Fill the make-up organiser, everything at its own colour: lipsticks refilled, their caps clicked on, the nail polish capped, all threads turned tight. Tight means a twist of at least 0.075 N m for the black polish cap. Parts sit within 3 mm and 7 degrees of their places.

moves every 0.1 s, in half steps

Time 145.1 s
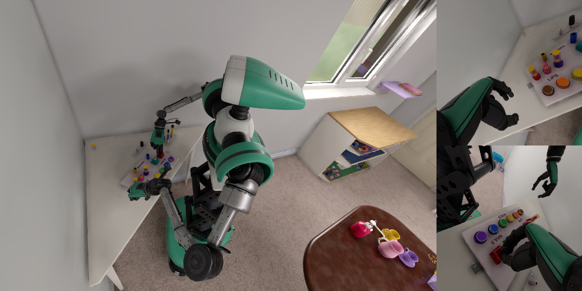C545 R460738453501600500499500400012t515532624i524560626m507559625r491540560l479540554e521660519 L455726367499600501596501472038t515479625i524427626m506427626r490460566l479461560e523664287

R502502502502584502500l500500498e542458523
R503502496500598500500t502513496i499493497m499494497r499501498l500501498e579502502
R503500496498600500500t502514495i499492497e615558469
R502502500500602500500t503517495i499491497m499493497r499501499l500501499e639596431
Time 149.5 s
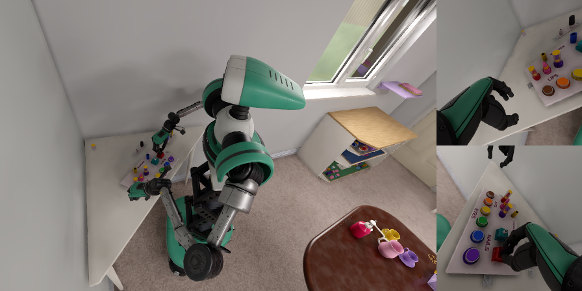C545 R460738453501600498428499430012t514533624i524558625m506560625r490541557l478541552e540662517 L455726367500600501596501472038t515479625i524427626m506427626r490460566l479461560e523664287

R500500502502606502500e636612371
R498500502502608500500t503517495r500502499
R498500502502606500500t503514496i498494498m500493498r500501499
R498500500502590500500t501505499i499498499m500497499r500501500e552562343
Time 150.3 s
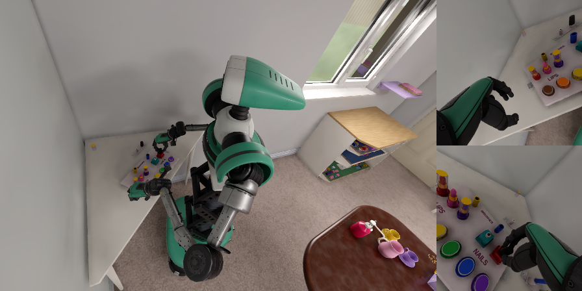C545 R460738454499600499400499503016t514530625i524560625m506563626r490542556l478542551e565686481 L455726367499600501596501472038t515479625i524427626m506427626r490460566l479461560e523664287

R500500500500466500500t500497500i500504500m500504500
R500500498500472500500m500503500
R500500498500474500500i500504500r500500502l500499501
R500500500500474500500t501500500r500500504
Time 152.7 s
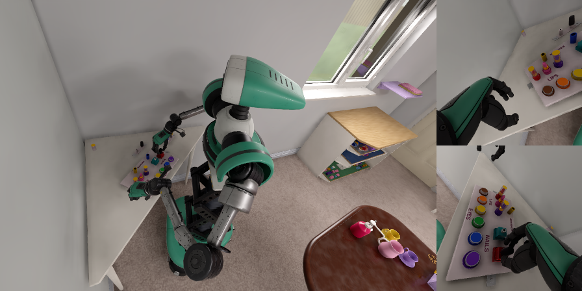C545 R460738453500600500433500426023t515527625i524566625m506566625r490540566l478539560e546668513 L455726367499600501596501472038t515479625i524427626m506427626r490460566l479461560e523664287

R498498502498392500500e378434554
R497498504498392500500
R498496502498390502500
R500496498498388500500
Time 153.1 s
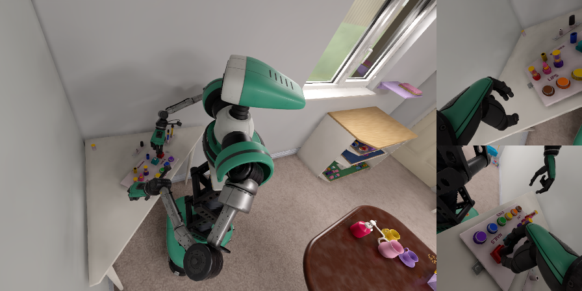C545 R460739453499600500505500400023t515528625i524566625m506565625r490540566l478539560e524661518 L455726367499600501596501472038t515479625i524427626m506427626r490460566l479461560e523664287

R501496496498388500500
R498496498498388498500
R500498500498390498500t500501500i500499500m500499500
R500498500500404498500t500505500i500495500m500495500
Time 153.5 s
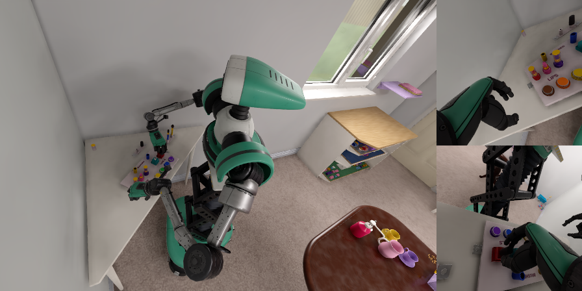C545 R460738453500600500575500433022t515528625i524566625m506565625r490540566l478539560e510670509 L455726367499600501596501472038t515479625i524427626m506427626r490460566l479461560e523664287

R500498500500428500500
R500498498500472500500t500505500i500495500m500495500e478500489
R500500498500520500500i500495500m500494500
R500500500500560500500t500500499i500497500m500499500
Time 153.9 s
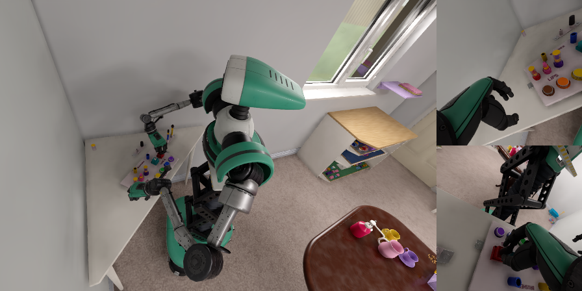C545 R460738453499600500580500440014t515531625i524560626m507560626r490540566l478539560e505671507 L455726367499600501596501472038t515479625i524427626m506427626r490460566l479461560e523664287

R500500500500582500500t501507498i499498499m500497498l501500499
R500500502500592500500t502514496i499497498m499495497r500500497l501500497
R500500502500594500500t502519494i498494497m499493496
R500500500498580500500t502517495r500500497
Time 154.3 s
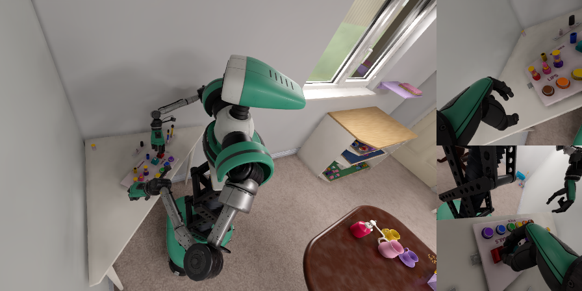C545 R460738453500600500527500404012t515533624i524561625m506560625r490540563l479539557e516665515 L455726367499600501596501472038t515479625i524427626m506427626r490460566l479461560e523664287

R500500500498562502500i499492498m500492497r500500497l501500497
R498498500500538502500m500492497r500500497
hold
R500500498500502500500r500500497l500500498
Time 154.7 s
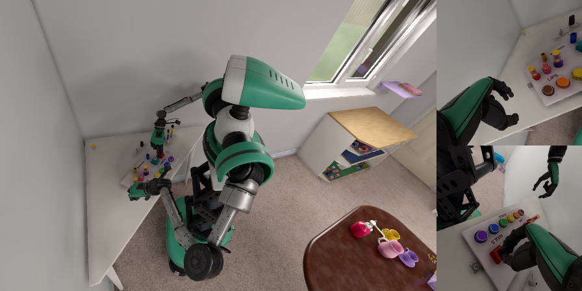C545 R460738453500600499505499400012t515533624i524560625m506560626r490540561l480539555e521660519 L455726367499600501596501472038t515479625i524427626m506427626r490460566l479461560e523664287

hold
hold
R500500500r500501498l500501498
R500500500500502500500t503519494i498491497m499490496
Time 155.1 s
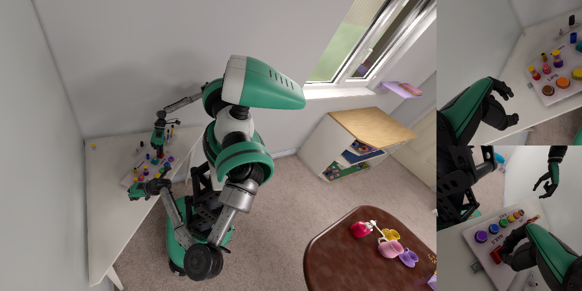C545 R460738453500600499505499400012t515533624i524560625m506560625r491541558l479540553e521660519 L455726367499600501596501472038t515479625i524427626m506427626r490460566l479461560e523664287

R500500500500512500500t503520493i498490496m499489495
R500500500500522500500r499501499l500501499
R500500500500526500500
R500500500500528500500t503520492m500490495r499501499
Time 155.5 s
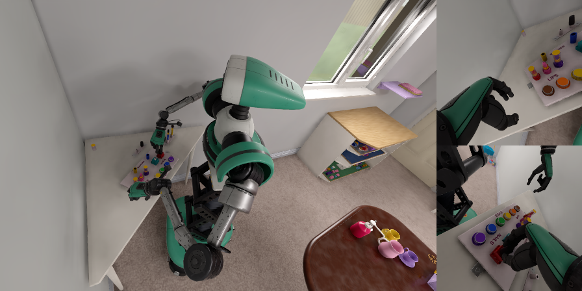C545 R460738453500600499489499401011t515533624i524560625m505559625r490542557l478541551e523658520 L455726367499600501596501472038t515479625i524427626m506427626r490460566l479461560e523664287

R500498500500526500500
R500500500500526500500
R500500500500526502500t503520493r500501499l500501500
R500500500500526502500
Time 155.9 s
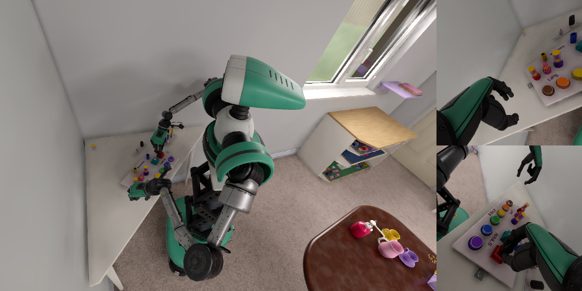C545 R460738453500600499470499404011t515533624i525560625m506559625r490542556l478541551e525654522 L455726367499600501596501472038t515479625i524427626m506427626r490460566l479461560e523664287

R500498500500526500500
R500498500500526500500
R500500500500526500500
R500500500500526500500
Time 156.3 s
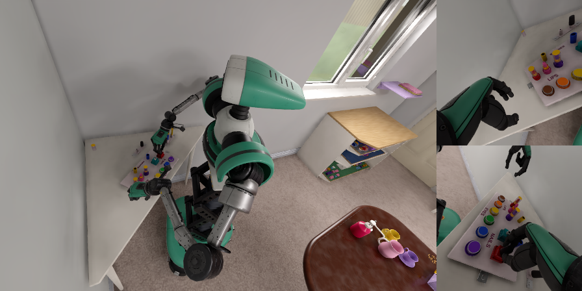C545 R460738453500600499453499412011t515533624i525560625m506559625r490543556l478542551e526651523 L455726367499600501596501472038t515479625i524427626m506427626r490460566l479461560e523664287

R500500500500526500500
R500500500500526500500
R500500500500526500500
R500500500500526500500
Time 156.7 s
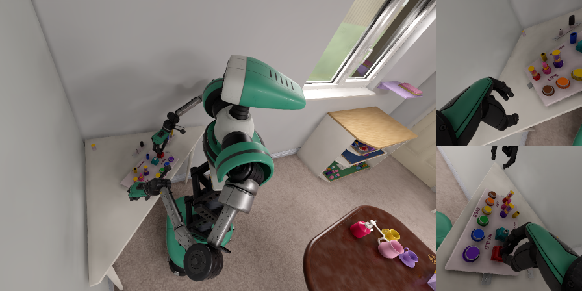C545 R460738453500600499437499422011t514533624i525559625m506559625r490543556l478542551e531654522 L455726367499600501596501472038t515479625i524427626m506427626r490460566l479461560e523664287

R500500500500528500500
R500498500502528500500
R500498500502526500500
R500500500500526500500
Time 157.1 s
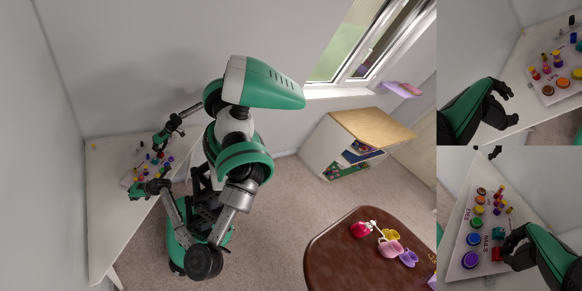C545 R460738453500600499423500436011t513533624i524559625m506560625r490543556l478542551e541661518 L455726367499600501596501472038t515479625i524427626m506427626r490460566l479461560e523664287

R500500500500526500500t506520493i497490496
R500500500500524500500
R500500500500518500500
R500500500500492500500
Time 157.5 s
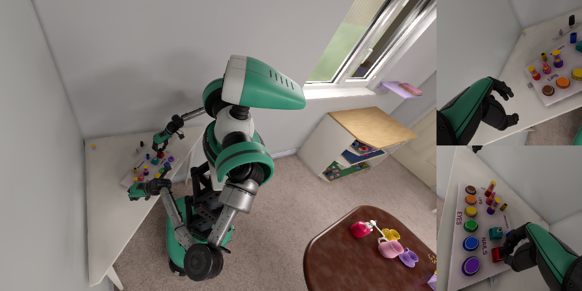C545 R460738453500600499415499448011t512533624i524559625m506560625r490543556l478542551e548668512 L455726367499600501596501472038t515479625i524427626m506427626r490460566l479461560e523664287

Rt508520493
hold
hold
hold
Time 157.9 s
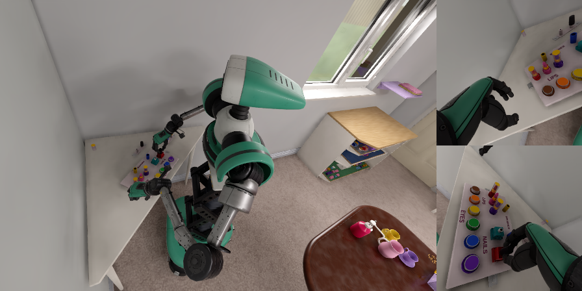C545 R460738453500600499418499443011t514533624i524559625m506560625r490543556l478542551e545665515 L455726367499600501596501472038t515479625i524427626m506427626r490460566l479461560e523664287

R500498500500512500500
R500498500500524500500
R500498500500530502500
R500498500500530502500
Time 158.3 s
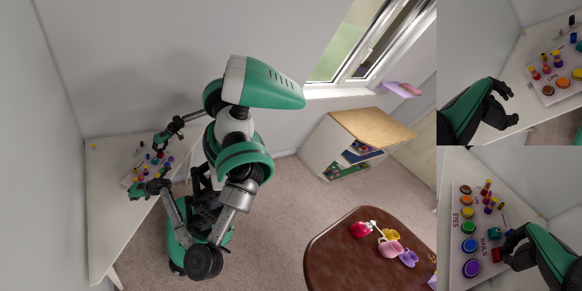C545 R460738453500600498410499457011t513533624i524559625m506560625r490543556l478542551e551670509 L455726367499600501596501472038t515479625i524427626m506427626r490460566l479461560e523664287

R500498500500528500500
R500498500502528500500t509521493
R498498500502530500500
R500498500500528500500
